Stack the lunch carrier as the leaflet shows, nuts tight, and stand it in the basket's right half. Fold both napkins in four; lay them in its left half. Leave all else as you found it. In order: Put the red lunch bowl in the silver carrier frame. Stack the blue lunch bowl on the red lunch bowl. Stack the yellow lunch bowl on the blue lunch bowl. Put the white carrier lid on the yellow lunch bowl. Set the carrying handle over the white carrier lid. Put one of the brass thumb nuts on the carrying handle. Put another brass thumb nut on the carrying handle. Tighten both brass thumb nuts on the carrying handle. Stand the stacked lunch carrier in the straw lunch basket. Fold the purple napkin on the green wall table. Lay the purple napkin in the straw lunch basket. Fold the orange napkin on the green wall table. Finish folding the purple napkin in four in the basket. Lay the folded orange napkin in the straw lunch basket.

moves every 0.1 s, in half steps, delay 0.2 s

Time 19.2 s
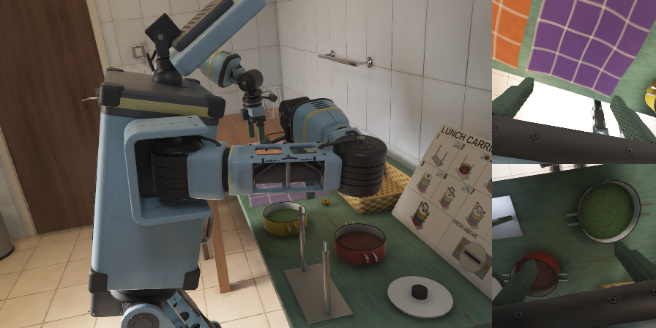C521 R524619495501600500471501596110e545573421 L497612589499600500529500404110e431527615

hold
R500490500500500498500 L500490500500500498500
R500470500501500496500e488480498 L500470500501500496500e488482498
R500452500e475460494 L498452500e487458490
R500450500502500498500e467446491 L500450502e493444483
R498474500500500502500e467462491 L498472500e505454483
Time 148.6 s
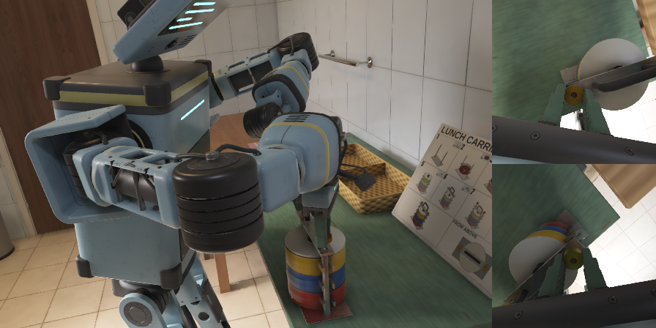C521 R526611417500600500464500407025e487549350 L521610455532594489464501407025e532532528

R500504502
R500506500 L500502500
R500508500 L500502500
R500508500 L500504500
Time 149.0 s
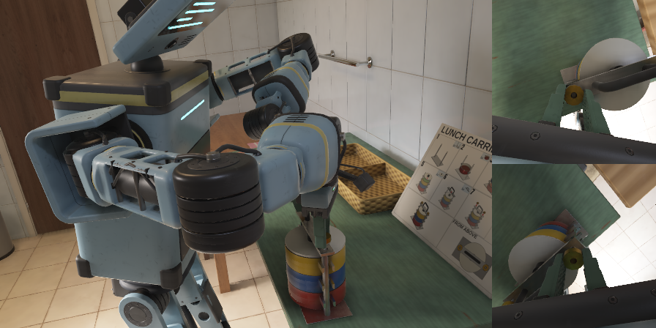C521 R526611417500600500464500407025e487550350 L521611455532594489464501407025e532533528

R500508500
R500508500 L500504500
R500506500
hold
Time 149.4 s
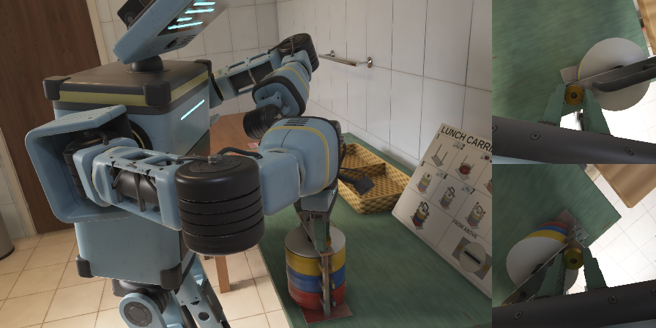C521 R526613417500600500464500407025e487551350 L521611455532594489464501407025e532533528

hold
L500502500500500500511
L500500500
L500500500501500506500
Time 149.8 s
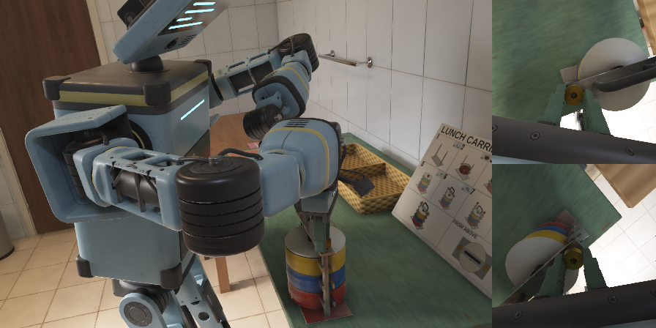C521 R526613417500600500464500407025e487551350 L521611455532594489464501407027e532533528

L500500500504500513500
L500504500509500522500
L498506498510500528500
L498504500510500528500
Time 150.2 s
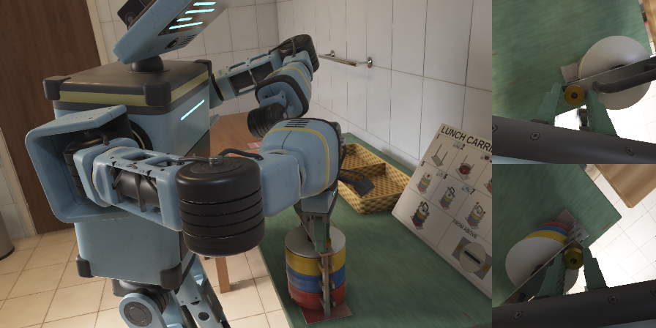C521 R526613417500600500464500407025e487551350 L521611455523597492464501407036e533534529

L500502500510500526500
L500502500507500521500
L500502500504500515500
hold
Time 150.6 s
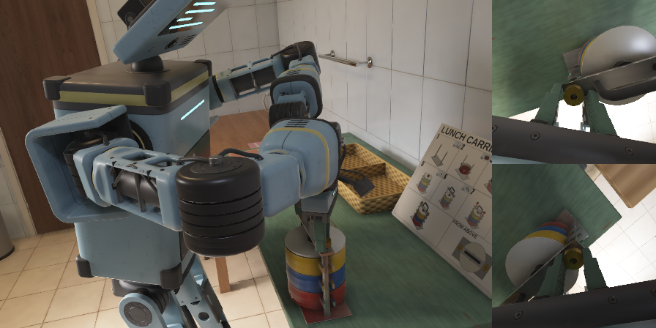C521 R526613417500600500464500407025e487551350 L520612455503600499464500407036e534539529

L500500500502500502500
L500500500
hold
R500502500500506500507 L500502500500506498487
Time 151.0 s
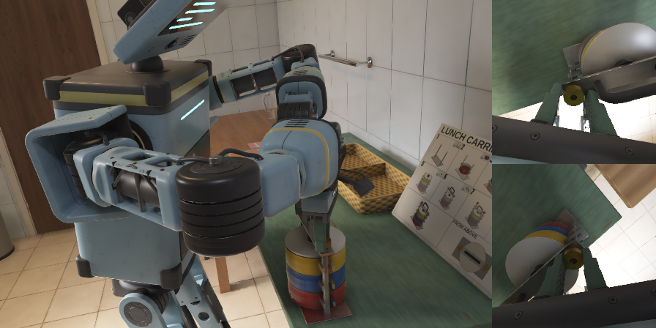C521 R526613417500600500464500407025e487551350 L520612455500600500464500407036e534540529

R500502500500546500500 L502502500500546498500e498498500
R500504500500588500500 L502500500502588500500
R500504498500606500500 L502500500502606500500
R500504498500612500500e500498498 L502500500502610500500e504508503
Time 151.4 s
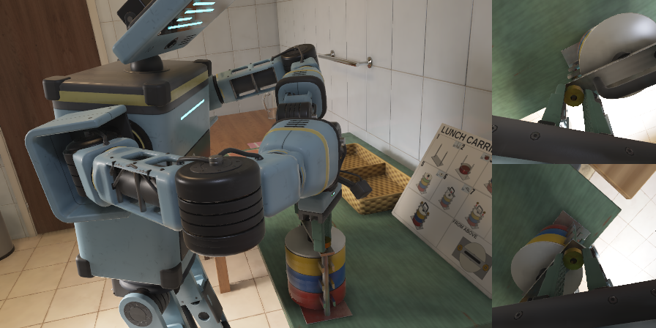C521 R526613418500600500435500424026e487551351 L520612455500600500435500424025e534540529

R498504498500612500500 L502502500502610500497
R499504496500612500500 L502502500502610498500
R497504495500612502500 L504502501502610498500e500506502
R496502497500612502500 L504502503502612498500
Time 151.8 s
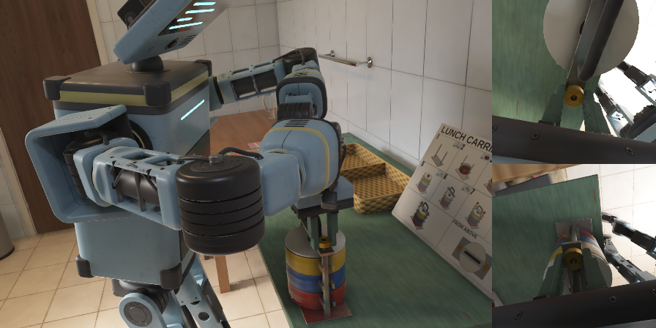C521 R526613418501600501400501497026e487551350 L520612455500600499400500497025e534543529

R496504497500612502500 L502502502502612498500
R496504497500604502500e502496500 L502502502502604498500
R496502497500566502500 L502502500502564498500
L502502500502522498500
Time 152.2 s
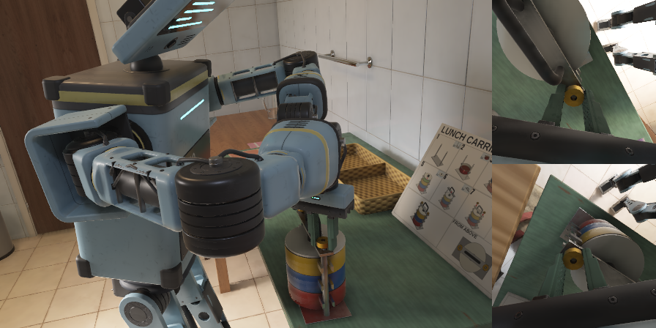C521 R526613418501600500429501571026e487550350 L520613455500600499430501571025e535545530

hold
hold
L500500500500500500500
hold
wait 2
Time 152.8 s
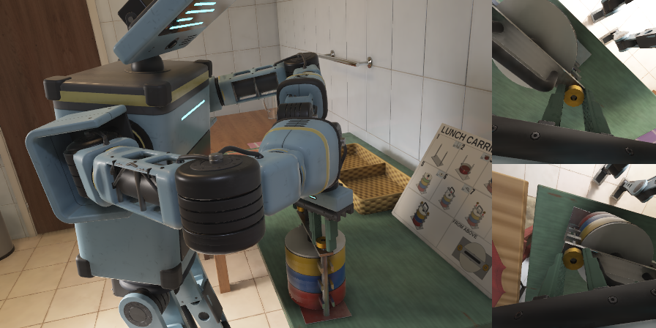C521 R526613418501600500437501578026e487550350 L520613455500600500438500578025e535545530

R494502499499500504511 L500500500500498500510
R492502501499492504500 L502502500502490500500
R496500501500454502500 L502502500500454500500
R498500500502412502500 L500500500498412500500
R500502500502394502500e500500500 L500500502498392500500e498490498
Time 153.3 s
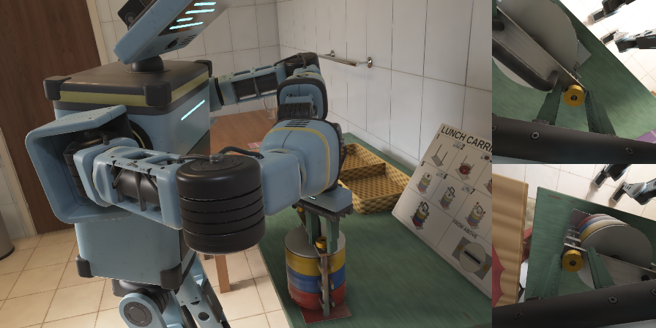C521 R525614418500600500432500573037e488550351 L521613455500600500432500573035e535545530

R500500500502390500500 L500500500500390500500
R500498500502390500500 L500500500500390500500
R500502498502390500500e500500500 L500500500498390500500
R502502500502390500500 L500500500498390500500e498488500
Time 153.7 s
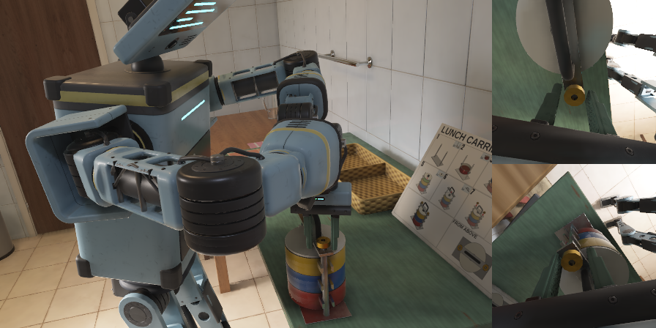C521 R525613418499600500400499502037e488551350 L521613456500600501400500502035e535543529

R500500500502388498500 L500500500498388500500
R500500500502388500500 L500500500498388500500
R500500500500404500486 L500500500498404500487
R500500500500482500500e502496500 L500500500500484500500e498494498
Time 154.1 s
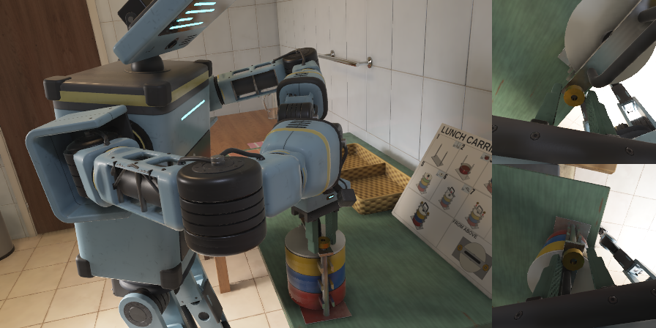C521 R525614417499600500431500427037e488552350 L521613456500600500432500427035e534542529

R500500500500566500500 L500500500502566500500
R500500500498604500500 L500500500502604500500
R500500500498610500500 L500500500502610500500e502508502
R498500500498612500500 L500500500502610500500
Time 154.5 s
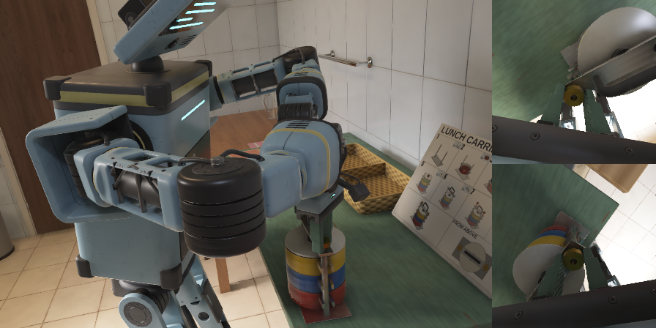C521 R525614418499600500427499431027e488551350 L521613455500600500427500431027e534542529

R498500500498612500500e500492500 L500500500502610500500
R498500500498610500500 L500500500502610500500
R498500500498610502500 L500500502502612500500e500504500
R498500500498610502500 L500500500502610500500
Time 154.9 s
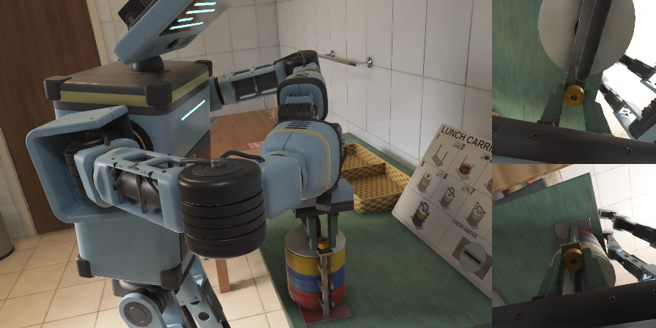C521 R526614418500600500400500508027e488551350 L520613455500600500400500508027e535545530

R496500499498596500510 L500500500502596500510
R496500499500518500509 L500500500500518500509
R498500500500434502500e500496500 L500500500500434500500e498490498
R500500500500396500500 L500500500498396500500
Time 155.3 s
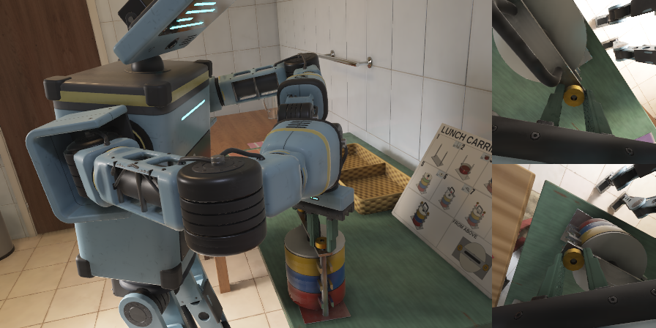C521 R525614417500600500429500570035e487551350 L521613455500600500429500570036e535546530

R502500502502390500500 L500500500498390498500
R500502500502390502500e500502500 L500502502500390500500e498492498
R500500500502390500500 L500500500498390500500
R500498500502390500500 L500500500498390500500
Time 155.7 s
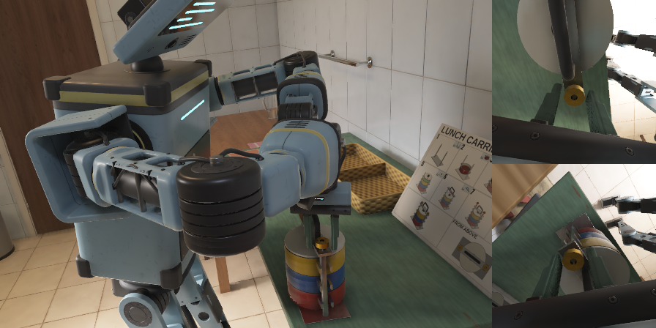C521 R525614418499600500400499503036e488551351 L520613456500600500400500503036e534543529

R500500500502390500500e500500500 L500502500498390500500e500490498
R500500500502388500500 L500500500498388500500
R500500500502404500487 L500498500498404500487
R500500500500482500500 L500500500500482500500
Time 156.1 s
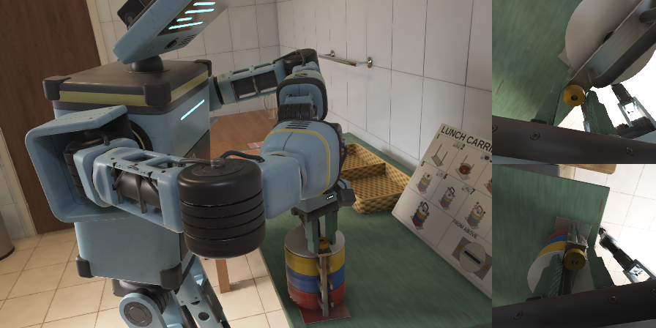C521 R525614418499600500431499428036e488551351 L521613456500600500431500427036e534541529

R500500500498566500500e500494500 L500500500502566500500e500502500
R502500502498604498500 L500500500502604500500
R500500502498610500500 L500500500502610500500
R500500500498612500497e500496500 L500500500502610500496e502508502
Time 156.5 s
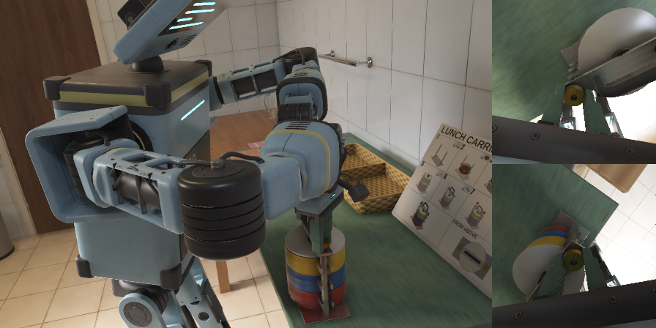C521 R525614417499600500427499431026e488551350 L521613456500600501427501431026e534542529

R500500500498612500500 L500500500502612500500
R500500500498610500500 L500500500502610500500
R498500500498610500500 L500500500502610500500e500504500
R498498500498610500500 L500500500502612500500
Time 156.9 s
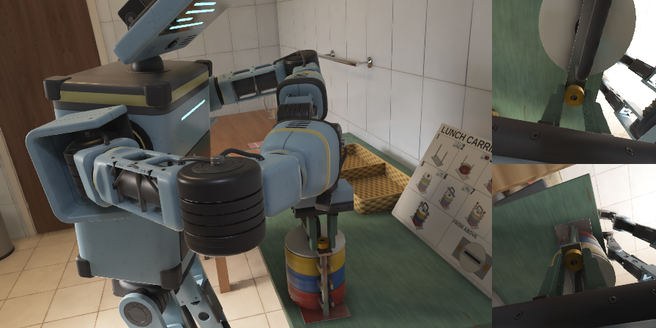C521 R525614417499600500400499508026e488551350 L521613456500600500400500508026e535544530

R498498502498596500510e502492502 L500500500502596500510
R498498502500518500500 L500500500500518500500
R498498502502434500500 L500500500500434500500e500492498
R500502500502396500500 L500500500498396500500
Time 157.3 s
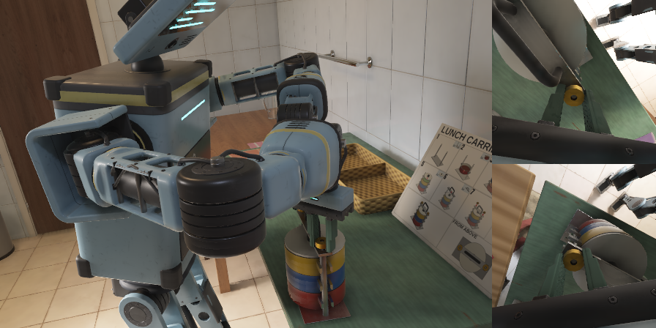C521 R525614418499600500429500571035e488550351 L521613456500600500429500571034e535545530

R500502498500390500500e502500502 L500500500498390500500
R500500498500390500500 L500500500498390500500
R500498500502390500500 L500500500498388500500e498490498
R500502500502390502500 L500500500498388500500
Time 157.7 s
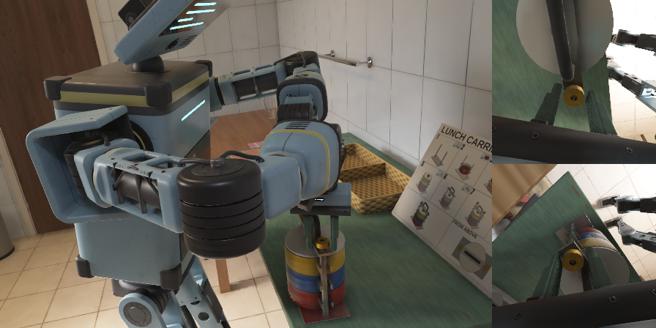C521 R525614417500600500400500503036e488551350 L521613456500600500400500503036e535543529

R500500500502390500500e502496502 L500500500498390500500
R502498500502388500500 L500500500498390500500
R500498500502396500500 L500500500498398500500e496488497
R500502500500436500500 L500500500500436500500
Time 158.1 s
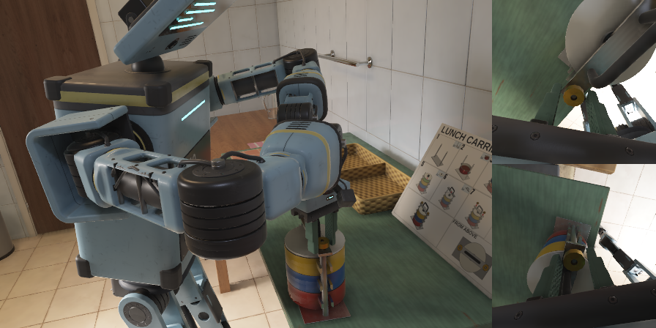C521 R525614417499600500431499427036e488551350 L521613456500600500432500427036e534542529

L500500500500478500500
hold
L500500500
hold
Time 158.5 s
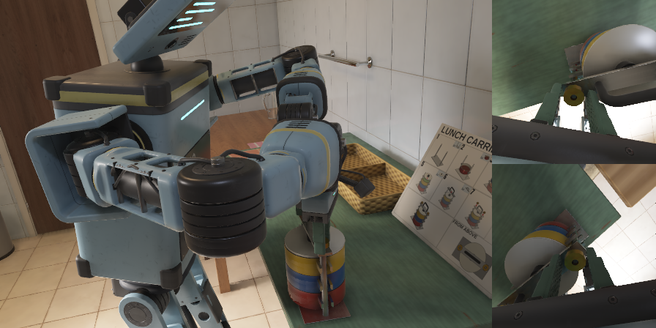C521 R525614417499600499464499407036e488551351 L521613456500600501464501407036e534541529

R500500500500508500487 L500498500500508500487
R500500500500546500500 L500500500500546500500
R500500502500588498500 L500500500502588500500
R500500502498606500500e500494500 L500502500502608500500e502508500
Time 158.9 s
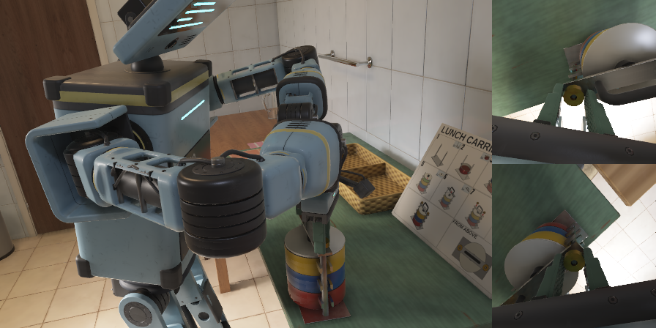C521 R525614417499600500450499413027e488552351 L521613456500600500451501413027e534541529

R500500502498610500500 L500500500502612500500
R500500502498610500500 L500500500502610500495
R500498502498612500500 L500500500502610500500e502506500
R500498502498612500500 L500500500502610500500
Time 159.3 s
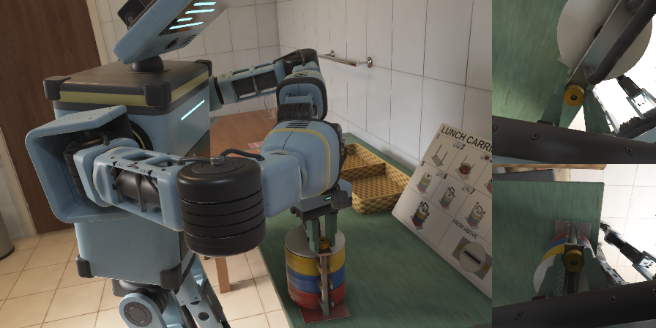C521 R525614417499600500403499477027e488551351 L521613456500600500403500477027e535543530

R500498502498610500500e500494500 L500500500502610500500
R500498502498610500500 L500500500502610500500
R500498502498596500510 L500500500502596500510
R500498502500518498509 L500500500500518500509e498496498
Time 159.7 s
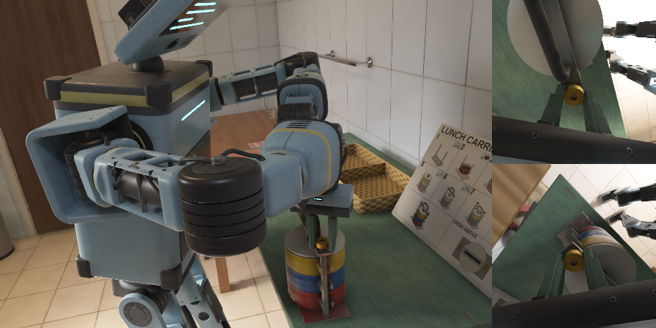C521 R525614417499600499418499557027e488551351 L521613456500600500418500557027e535545530

R500500502502434500500e498496500 L500500500498436500500
R498502500502396500500 L500500500498396500500
R500502500502390500500 L500502500498388500500
R500500498502390500500e500502498 L500502500498390500500e500492498
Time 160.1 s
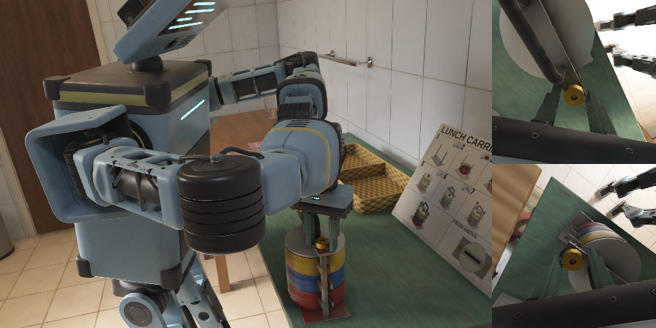C521 R525614418499600500406499533036e488551351 L521613456500600500406500533036e534544530

R500498500502388500500 L500500500498390500500
R500500500502390500500 L500498500498390500500
R500500500502390500500e500498500 L500500500498390500500e498490498
R500500500502390500500 L500500500498390500500
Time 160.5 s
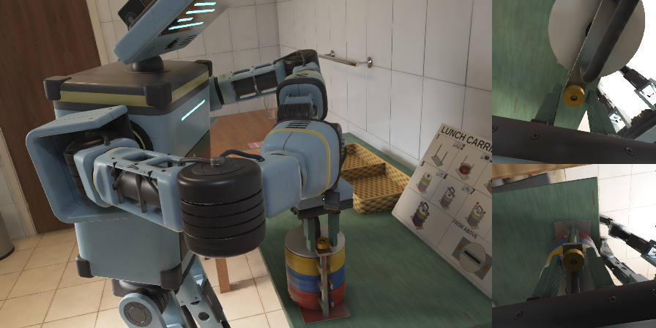C521 R525614418499600500412499452036e488552350 L521613456501600500412501452036e534543529

R500500500500404500487 L500500500498404500487
R500500500500482500500 L500500500500482500500
R500500500500566500500e498494500 L500500500502566502500e500502500
R502498500498604498500 L498500500502604502500
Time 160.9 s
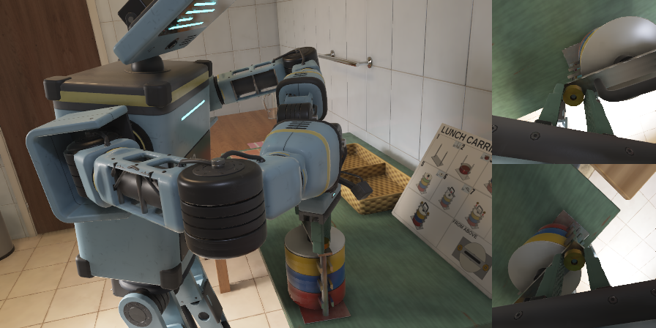C521 R525614417499600500449499414027e488552350 L521613456501600501450501414027e534542529

R502498500498610500500 L500500500502610500500
R500498500498610500496 L500500500502610500495e502506500
R500498500498612500500 L500500500502612500500
R500498500498610500500e500494500 L500500500502610500500
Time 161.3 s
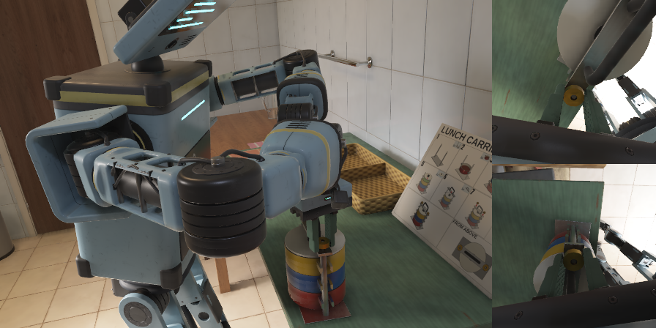C521 R525614418499600500403499477027e488551350 L521613456500600500403500477027e535543529

R498498500498610500500 L500500500502610500500
R498498500498612500500 L500500500502612500500e500504500
R498498500498596500510 L500498500502596500510
R498498500500516500500 L500498500500516500509
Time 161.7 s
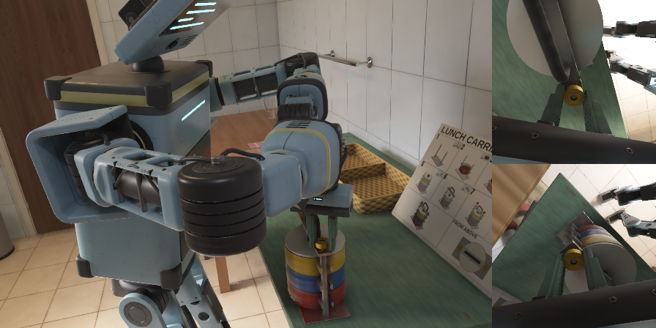C521 R525614417499600500418499557027e488551350 L521613456500600500418500557027e535545530

R498500500500434500500e500498500 L500500500500434500500
R500502500502398502500 L500502500498398500500
R500500500502390502500 L500500500498390500500e498490498
R500500500502390500500 L500500500498390500500
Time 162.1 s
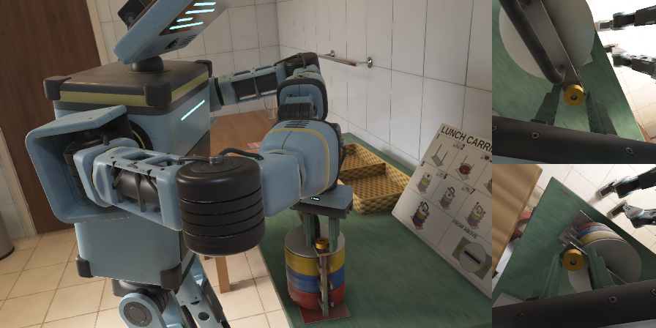C521 R525614417499600500406499533037e488551350 L520613456500600500406500533036e535545530

R500500500502388498500e500498500 L500500500498390500500
R500500500502388500500 L500500500498388500500
R500500500502390500500 L500500500498388500500e496486497
R500500500502390500500 L500500500498390500500
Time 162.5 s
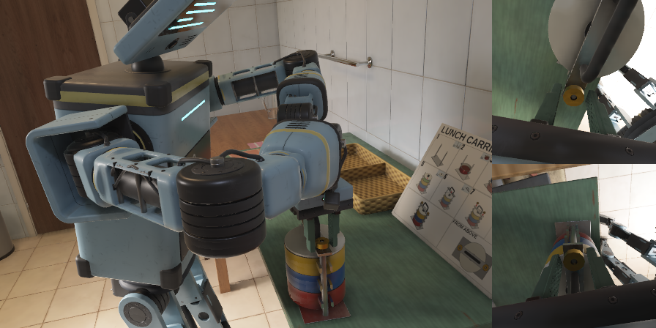C521 R525614417499600500412499452037e488551350 L521613456500600500412500452036e535543529

R500500500500406500486 L500500500498406500487
R500502500500482500500e502496500 L500502500500482500500
R502500500500564498500 L500500500502564500500
R500500502498604500500 L498498500502604502500e502506500
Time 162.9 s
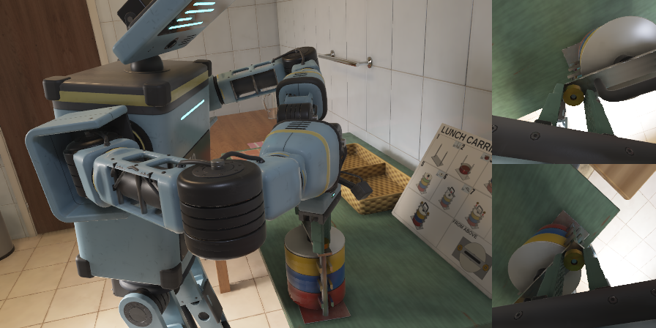C521 R525614417499600500450499414026e488551351 L521613456500600500450501413026e534542529

R500498502498612500500 L498498500502612502500
R500498502498612500500 L500498500502612500496
R500498502498612500500e500494502 L500498500500610500500e500504500
R500498502498610500500 L500498500500610500500
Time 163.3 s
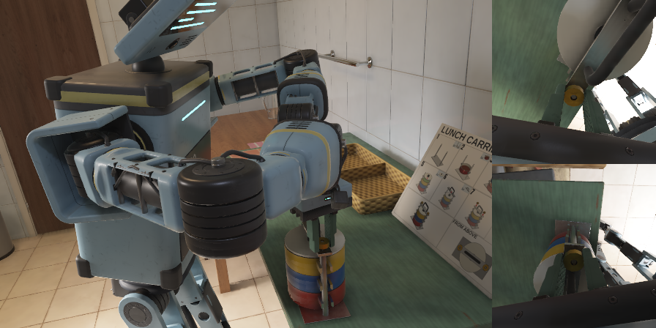C521 R525614417499600500403499477026e488552350 L521613456500600501403500477025e535544529

R500498502498610500500 L500498500502612500500
R500498502498612500500 L500498500502612500500e500506498
R500498502498596500510 L500498500502596500510
R500498502500516500500 L500498500500518500500
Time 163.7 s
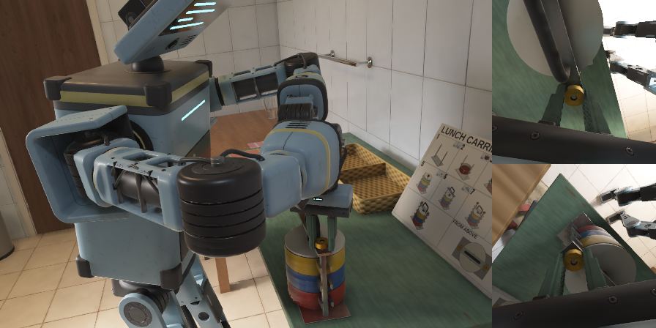C521 R525614417499600500418499557026e488551350 L520613456500600500418500557025e535545530

R500500500502434500500e500496500 L500498500498434500500
R500502498502398500500 L500502500498396500500e498490498
R500500498502390500500 L500502500500390500500
R500500500502390500500 L500500500500390500500
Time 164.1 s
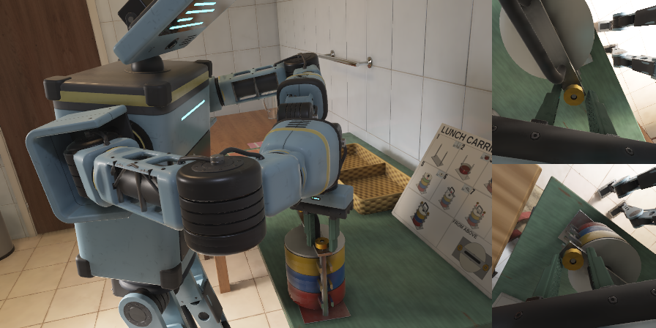C521 R525614418499600500406499533036e488550350 L521613456500600500406500533035e535544530

R500502500500390500500e502502500 L500500500498388500500e498492498
R500500500500390500500 L500500500498390500500
R500498500502390500500 L500500500498390500500
R500500500502388500500e498500500 L500500500498388500500e498488498
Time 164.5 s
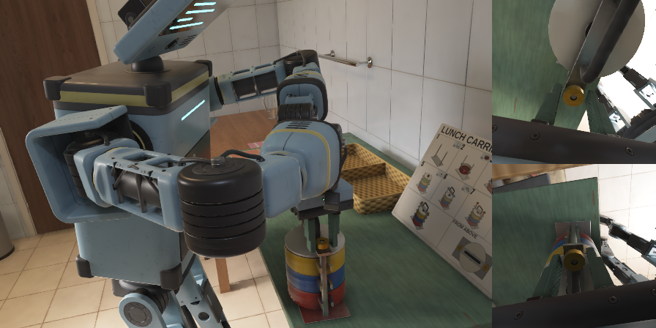C521 R525614417499600500412499453036e488551351 L521613455500600500412500452035e534543529

R500500500502396500500 L500500500498396500500
R498498500502436500500 L500500500500438500500
R500500500500478500500 L500500502500478500500
hold
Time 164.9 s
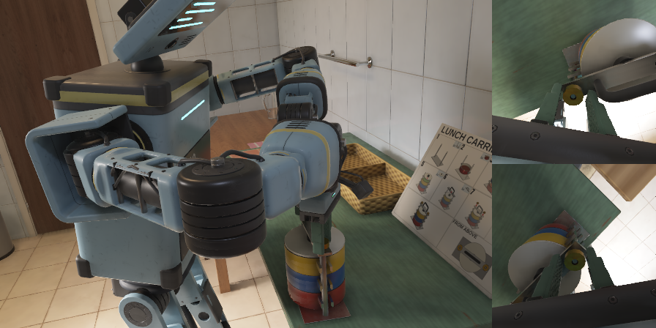C521 R525614417499600500463500407036e488552350 L521613456500600501463500407035e534541529

L500500500
hold
R500500500500508500487 L500500500500508500487
R500500500500546500500 L500500500500546500500
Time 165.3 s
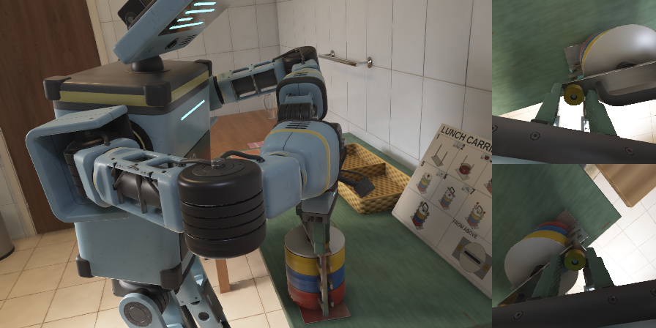C521 R525614418499600500464499407036e488552351 L520613456500600500464500407035e534541529

R500500502500588500500e500494500 L500500500502588500500e502506500
R500500502498608500500 L500500498502608500500
R500500502498610500495 L500500498502610500500
R500500502498610500500 L500500498502610500500e500506500
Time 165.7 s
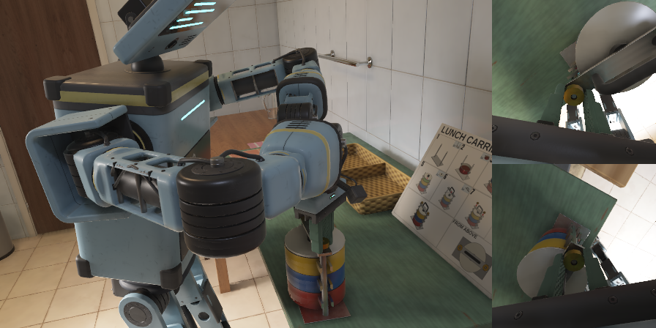C521 R525614417499600500420499440027e488551350 L521613456500600500421500439027e534543529

R500500502498612500500 L500500498502612500500
R500500502498610500500 L500500498502612500500
R500500502498610500500e502494500 L500500498502610500500e502504500
R500500502500612500500 L500500498502610500500
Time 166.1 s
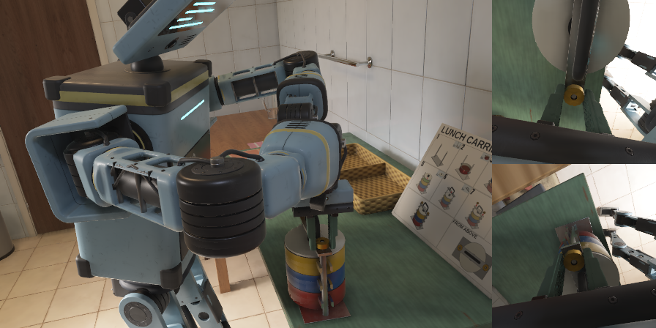C521 R525614417499600499402499518027e488551351 L521613456500600501402500518027e535545530

R500500502500596500510 L500500498500596500510
R500500502500518500509 L500500498500518500509
R500500502500434500500e500496502 L500500498498436500500e498492498
R500500500502396500500 L498500500498398500500
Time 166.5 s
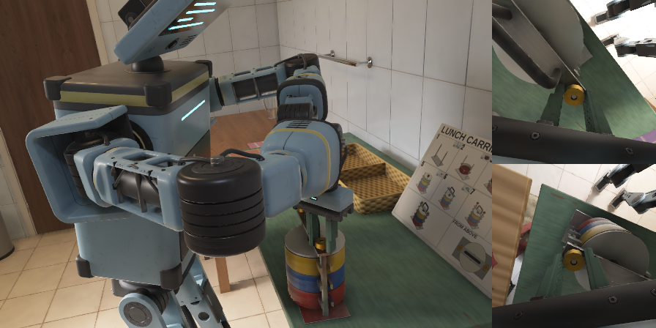C521 R525614418499600500425499567037e488551351 L521613456501600500425500566036e535546530

R500498500502390500500 L500498500498390500500
R500502500502390500500e500500498 L500500500498388500500e500492500
R500500500502390500500 L500500500498388500500
R500498498502390500500 L500500502498390500500e498488500
